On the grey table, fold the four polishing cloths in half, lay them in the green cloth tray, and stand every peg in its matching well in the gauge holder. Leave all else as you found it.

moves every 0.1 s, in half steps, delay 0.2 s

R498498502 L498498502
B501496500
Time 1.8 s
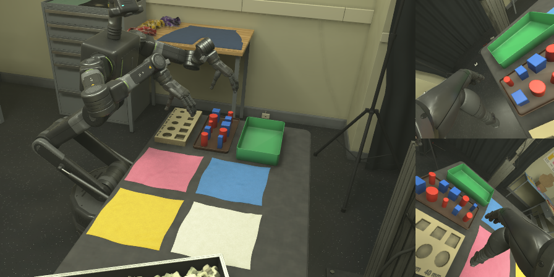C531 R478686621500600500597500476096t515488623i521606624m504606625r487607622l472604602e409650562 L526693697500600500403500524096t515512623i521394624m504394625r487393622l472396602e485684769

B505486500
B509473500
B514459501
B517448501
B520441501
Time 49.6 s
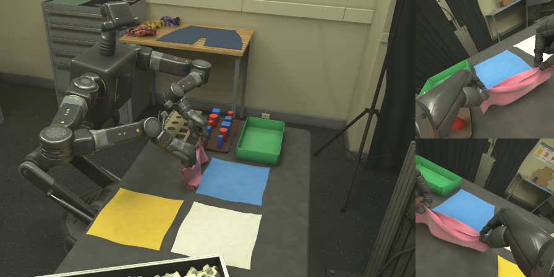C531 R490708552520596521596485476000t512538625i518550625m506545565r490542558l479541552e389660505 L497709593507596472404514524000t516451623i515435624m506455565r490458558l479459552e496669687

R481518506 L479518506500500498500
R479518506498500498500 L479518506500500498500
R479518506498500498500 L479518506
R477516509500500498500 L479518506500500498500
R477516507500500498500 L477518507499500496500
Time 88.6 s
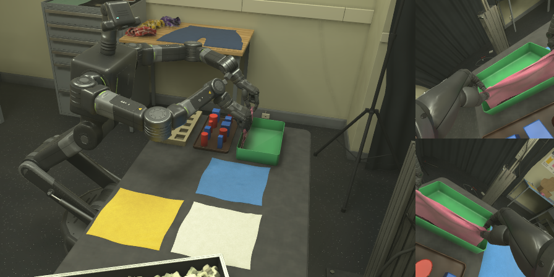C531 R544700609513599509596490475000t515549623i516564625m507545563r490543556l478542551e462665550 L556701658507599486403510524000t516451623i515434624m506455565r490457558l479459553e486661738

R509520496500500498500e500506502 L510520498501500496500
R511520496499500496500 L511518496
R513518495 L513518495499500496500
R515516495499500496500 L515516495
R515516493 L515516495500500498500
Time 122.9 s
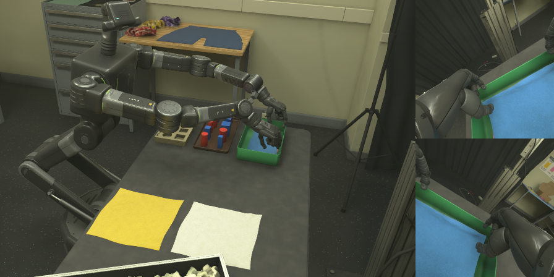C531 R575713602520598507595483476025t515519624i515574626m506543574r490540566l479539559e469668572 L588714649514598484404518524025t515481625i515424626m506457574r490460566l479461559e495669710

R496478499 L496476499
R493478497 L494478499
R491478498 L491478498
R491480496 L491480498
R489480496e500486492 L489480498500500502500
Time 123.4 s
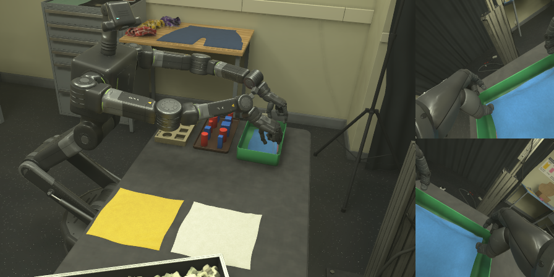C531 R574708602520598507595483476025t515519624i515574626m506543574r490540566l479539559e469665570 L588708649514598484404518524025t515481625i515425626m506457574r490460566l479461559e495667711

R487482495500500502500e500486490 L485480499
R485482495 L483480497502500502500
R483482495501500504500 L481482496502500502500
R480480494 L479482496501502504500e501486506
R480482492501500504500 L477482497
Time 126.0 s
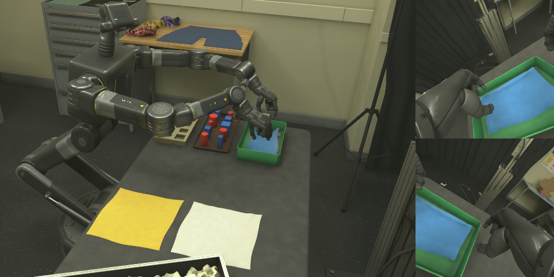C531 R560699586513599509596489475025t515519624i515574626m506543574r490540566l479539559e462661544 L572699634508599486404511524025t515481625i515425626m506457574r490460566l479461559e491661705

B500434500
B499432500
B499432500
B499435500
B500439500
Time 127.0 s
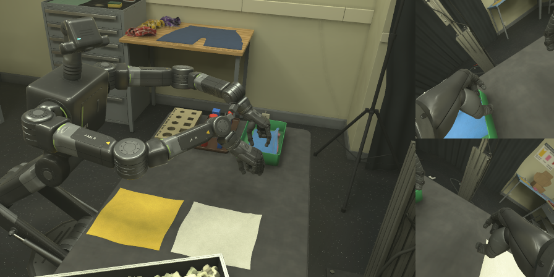C531 R545699529513599510596490475025t515519624i515574626m506543574r490540566l479539559e448661487 L557699577508599487404511525025t515481625i515425626m506457574r490460566l479461559e476662648

hold
hold
hold
hold
R491498487 L491498487
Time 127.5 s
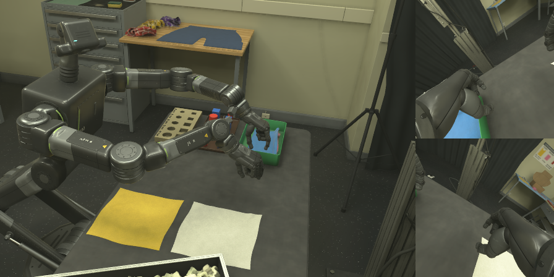C531 R545699527513599509596489476025t515519624i515574626m506543574r490540566l479539559e447661485 L557699576508599486404511524025t515481625i515425626m506457574r490460566l479461559e476662647

R488500480 L488500480
R481504467500500502500 L481504469500500502500
R477506458 L477504458
R470508445501500504500 L470508443500500502500
R465510436 L466508433501500504500
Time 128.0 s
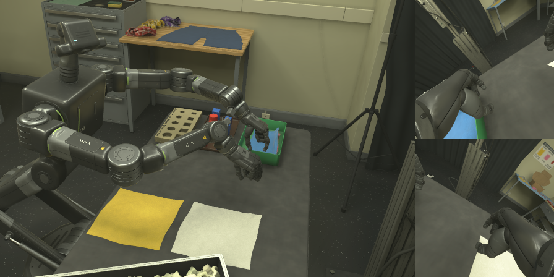C531 R542700522512599509596490475025t515519624i515574626m506543574r490540566l479539559e444662480 L554700571507599486404510524025t515481625i515425626m506457574r490460566l479461559e477662644

R463510430503500504500 L463510430
R463510430e464504444 L463510428501500504500e508500451
R463510430501500504500 L461510428e508498449
R461510430501500504500 L463508430501500504500
R461510430501500504500 L461510430
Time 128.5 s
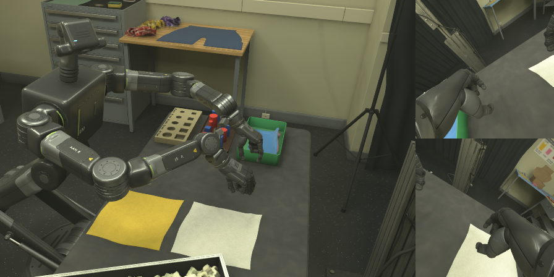C531 R534703506510599510597492475025t515519624i515574626m506543574r490540566l479539559e435664465 L546703554504599487403507524025t515481625i515425626m506457574r490460566l479461559e478663633

R461512430501500504500 L461512428501500504500
R464510432501500504500 L461510428
R464510432501500504500 L463510430501500504500
R464508432501500504500 L464510432e498500439
R463510430501500504500 L464510432501500504500
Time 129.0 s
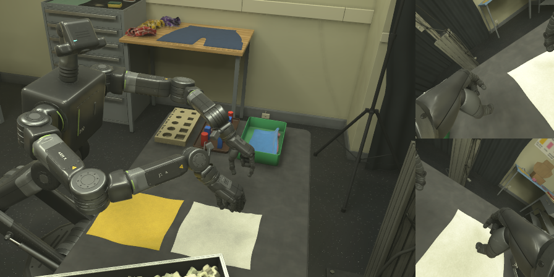C531 R524706488507599511597496475025t515519624i515574626m506543574r490540566l479539559e424666454 L536706536501599487403504524025t515481625i515425626m506457574r490460566l479461559e479665620

R462510432501500504500e459498468 L464508432
R465510436501500504500e460496471 L464508434500500502500
R468506443 L468508441500500502500
R474506454500500502500 L474506452500500502500
R481504467500500502500 L479506466
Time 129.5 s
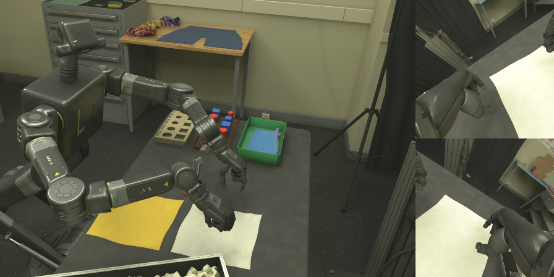C531 R515710471504599512597499475025t515519624i515574626m506543574r490540566l479539559e413666446 L527709518498599488403501525025t515481625i515425626m506457574r490460566l479461559e477665604

R487502476500500502500 L485502477
R491500487
hold
hold
hold
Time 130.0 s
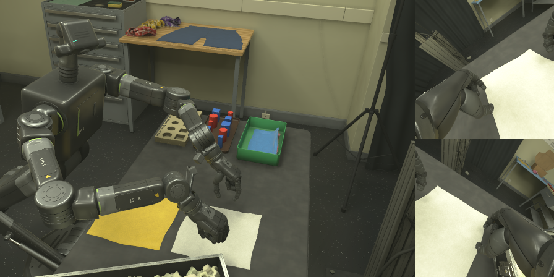C531 R512711464503599512597500475025t515519624i515574626m506543574r490540566l479539559e410666444 L524711511498599489403500524025t515481625i515425626m506457574r490460566l479461559e475665599

L498498500
L498498500500500502500
R499496504
R499496506
hold
hold
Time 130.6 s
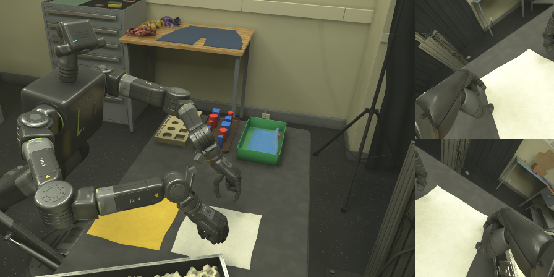C531 R512711464503599512597501475025t515519624i515574626m506544574r490540566l479539559e410666444 L524711511497599489403499525025t515481625i515425626m506457574r490460566l479461559e475665599

hold
R499502504496500501500 L499502504496500501500
R499510506492500502500 L499510504492502502500
R500518512488500502500 L499520506488502502500
R500524512486500503500 L501526506486500503500
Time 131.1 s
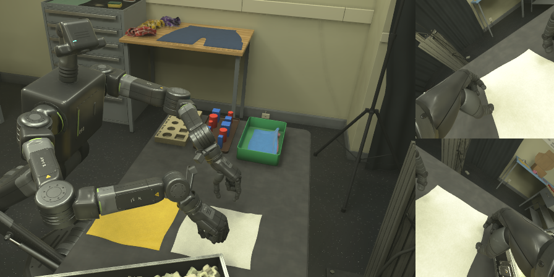C531 R512712464502599510597500475025t515519624i515574626m506543574r490540566l479539559e411666444 L524712511496599487403500525025t515481625i515425626m506457574r490460566l479461559e475666600

R498530511488500502500 L501530506488500502500
R497530507492500500500 L501530504490500502500
R498530502 L498530502e497516505
R498530502496500501500 L498532502496500501500e498514500
R498530502 L498530502
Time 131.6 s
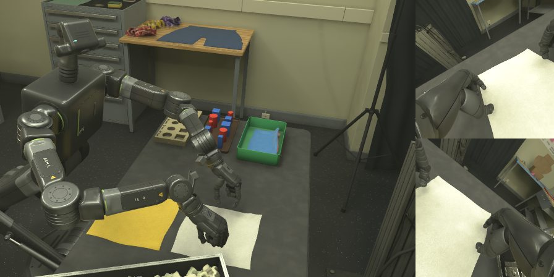C531 R512720466501600502597499475025t515519624i515574626m506544574r490540566l479539559e412669446 L524720512494597478403500525025t515481625i515425626m506457574r490460566l479461559e475672604

R498528502 L499530504498500500500
R500522500 L499522504
R498516502 L498516502
R498506502
hold
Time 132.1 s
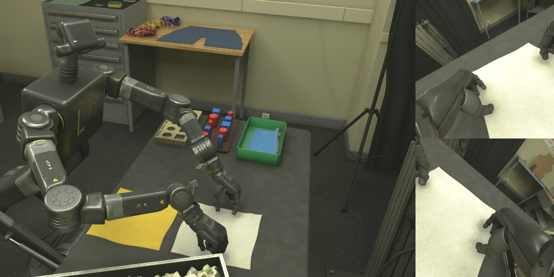C531 R512727466500600501597500475025t515519624i515574626m506544574r490540566l479539559e413672446 L524727512494597477403500525025t515481625i515425626m506457574r490460566l479461559e475676604

hold
hold
L498498502
hold
L499498504
L499498506
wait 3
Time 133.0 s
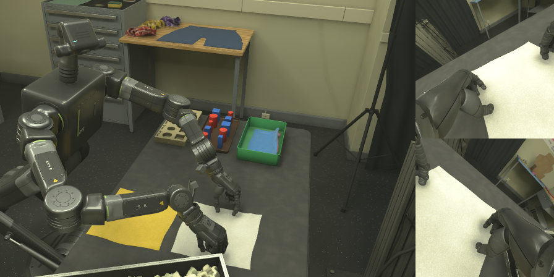C531 R512727466500600501597500475025t515519624i515574626m506543574r490540566l479539559e413672447 L524727512494597477403500525025t515481625i515425626m506457574r490460566l479461559e475676604

L498498500
R498500502 L498500500
R498502502 L498502500
R498506502 L498504500
R498506502 L496506501
R498508502
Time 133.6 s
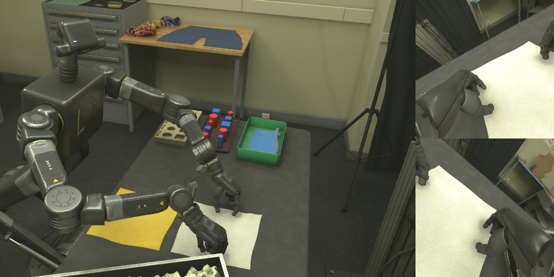C531 R512728466500600501597500475025t515519624i515574626m506544574r490540566l479539559e413672447 L524727512494597477403500525025t515481625i515425626m506457574r490460566l479461559e474676604

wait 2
Lt501501500
Rt501501501
hold
L498506500i500501499
Ri500501500
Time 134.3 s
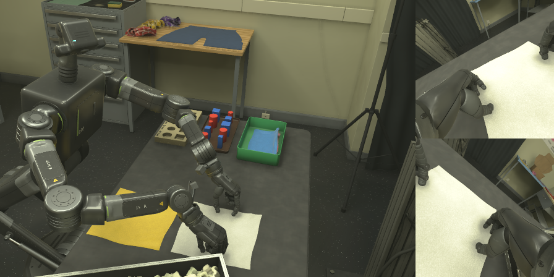C531 R512728466500600501597500475025t514519625i515574626m506544574r490540566l479539559e413673447 L524727512494597477403500526024t514480624i515425625m506457574r490460566l479461559e474676604

Rt501502500
Lt502501500
Rt502502500 Li500500501
L498506502500498502500
R498506502500500502500
L500506502501500504500t500495500i500505500m500500499r500500499l500500499
R498506502500500502500 Lt499500500i500499500m501500500r500500501l500501500
Lm500500501r500500501
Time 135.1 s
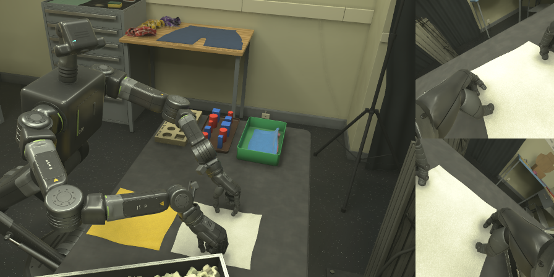C531 R512728466499600501597501475024t515519625i515574625m506544574r490540566l479539559e413672447 L524727512493597477403499525023t516480624i515427625m506457574r490460565l479461559e474676603

Rt501501499 Lm500500501l500500501
Ri501500500
Li500497500
Rt500499500 Li500497501
Rt499502500i500498500 Lt500498501i500501501
Rt499504500i500496500 Lt500496501i500503501
Lt500495500i500504500
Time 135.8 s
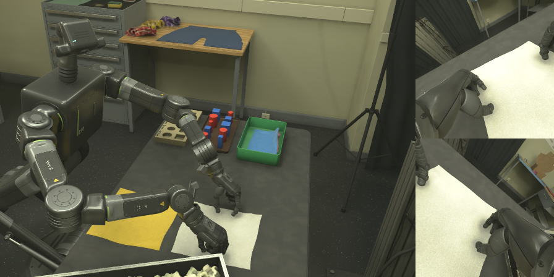C531 R512728466500600501597501475023t516520624i515574625m506544574r490540566l479539559e413673447 L524727512492597477403498525023t515480624i515427625m506457575r490460566l479461560e474676603

R496506503t500503500i500496500 Lt500494500i500506500
Rt500503500i500496500 Lt500494500
Ri500495500 L495506503t500495500i500506500
Rt500503500 Lt500494499i500508499
R496508501t500503500i501494500 Lt499495499
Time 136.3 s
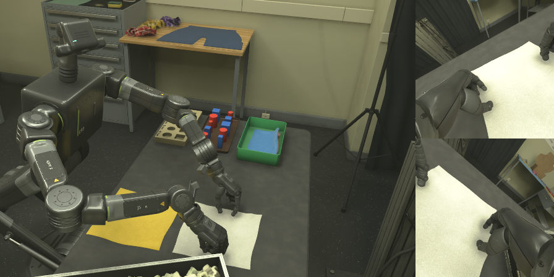C531 R512728466500600501597500475018t515525624i515573625m506544574r490540566l479539559e413673447 L525727512492597477403499525015t515473625i515429626m506457575r490460566l479461560e474676603

Lt500496500i501508499
Rt500503501i501493500 L496506503t500497500
Lt500497500i500506500
R493508504t499504500i500492499 Lt500496500i500506500
Rt500506499i501491499 L496508501t500496500i501507500
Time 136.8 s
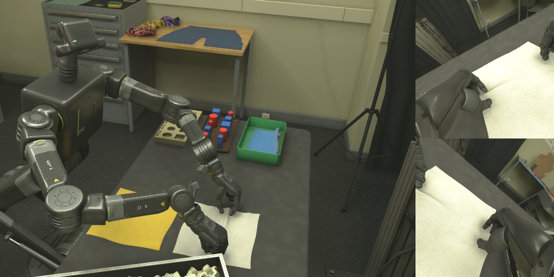C531 R513727466500600501597500475013t515529625i515570626m506544574r490540566l479539559e413673447 L525727512492597477403498525005t515466624i515436626m506457575r490460566l479461560e474676603

Ri501492499 Lt500496500i501509499
R496508501t500505500i501493500 L495508503t500496500i501510499
Ri501493499 Lt500496500i501509499
Rt500503500i501492499 Lt500496500i501508499
Rt500505500i501492499 Lt499496500i501509498
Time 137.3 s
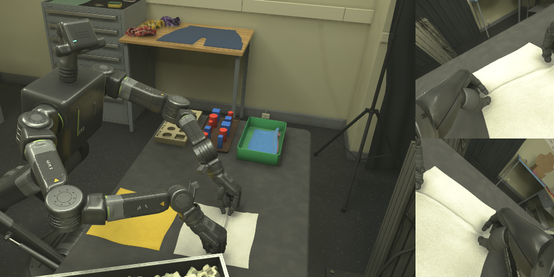C531 R512727466500600501597500475003t515535625i516563626m506544574r490540566l479539559e413672447 L525727512492597477403498525000t515461625i516443627m506457575r490460566l479461560e474676603

Rt500505500i500494500 Lt500494500i501505499
Rt500505500i500495500
Rt500507500i501494500 Lt500495498i502509497m500500499
Rt500508499i501493499 Lt500490496i502516495m500500497r500500498l500500498
R496508501t500504499i501492498 Lt501485493i503521492r500500497l501500497
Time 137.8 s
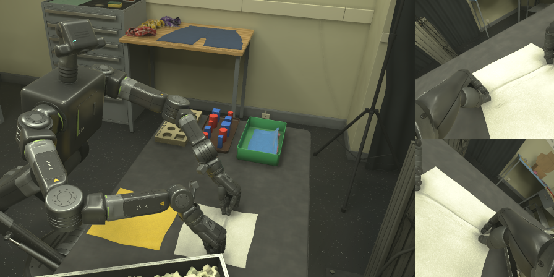C531 R512727466499600502597501475000t515538626i516557627m506544574r490540566l479539559e413672447 L524727512492597477403498526000t516458625i516444627m506457574r490460566l479461560e474676603

Rt501506498i501495499 Lt501484493m500500497r500500497
R498506500t501511496i501490497m500500499r500500499 Li503520492m500500497r500500497l501499497
Rt502517494i503485494m500500497r500500497l501500498 L498506502m500500497r500500497
Rt502520493i503482493 Lt501486495m500500497r500500497l500500498
Rm500500497r500500497l501501497 Lm500500497r500500497l500500498
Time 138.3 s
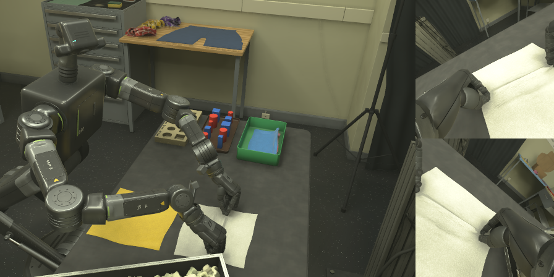C531 R512727466499600502597501475000t514538625i517554626m506544573r490540564l479539559e414672447 L524728511492597477403498526000t514457624i516448626m506457569r490460562l479460556e474676603

Rm500500497r500500497 Lm500500497l500500498
R498506498m500500497r500500497l500500498 Li503517493m500500497r500499497l500499498
Rm500500497r500500497l500500498 Lm500500497l500499498
Rm500500497l500500498 Lm500499498
Rm500500497r500501497l500501498 Lm500499498r500499499l500499499
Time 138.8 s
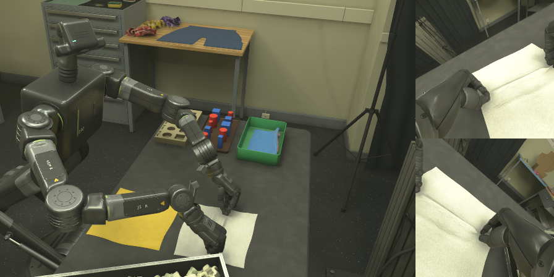C531 R512727466499600502597501475000t514539625i516554626m506544568r490540560l479540554e414672447 L524728511492597477403498526000t515456624i519448626m506456564r490459557l479459552e474676603

Rm500500497l500501498 Lm500499499l500499499
Rm500500497l500501498 L500498502500500500500r499499499
Rm500501498r500501499 L501498504r499499499
Rl500501499 L499494504
Rm500501499r499501499 L499488504r500499499
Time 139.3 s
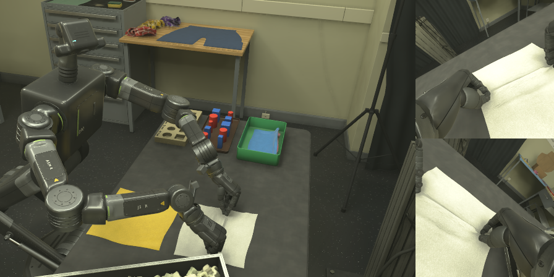C531 R512727466499600502597501475000t514539625i516554626m506544564r490541557l478541552e414672447 L524728512491597477403497526000t515456624i520448626m506455563r490458556l478458551e474676603

Rr499501499 L498482502
Rr500502499 L500482502
L500488502
L500494502
hold
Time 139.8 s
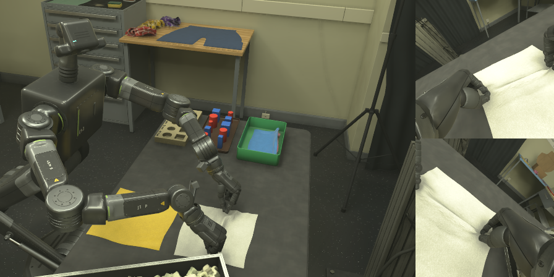C531 R512727466499600502597501475000t514539625i516554626m506545563r490543556l478542551e413672447 L524725512492597477403498526000t514456624i520448626m506455563r490457556l478458551e475675604

Li500516493
hold
Lt501494498i498508497m500499498r500499499l500499499
Lt501498499i499505499m500500499r500499500l500500499
Lt501504500i499499500m500501503r500501502l500501501
L496498501t501516500i499487501m500500507r500502506l501502505
Lt501523500i498478501m500500508r500502509l501501506
L495498503i497477501m500500506r500501505l501502507
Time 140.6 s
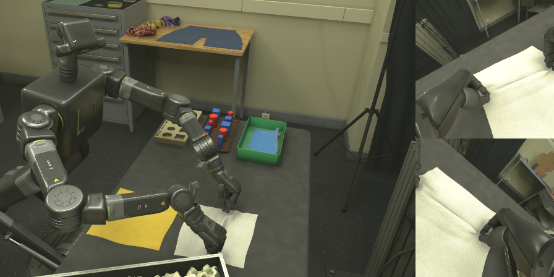C531 R512727466499600502597501475000t514539625i516554626m506545563r490543556l478542551e413672447 L524724512492597477403498526000t514461624i518448626m506456564r490458557l478459551e475675603

L496498503500498500500t500510500i498484499m500500505
L495498503i499495498m500501504r500500502
L494498501l500500501
L494498501500500498500t500499500i500502499r500500502
L496498501t500499500
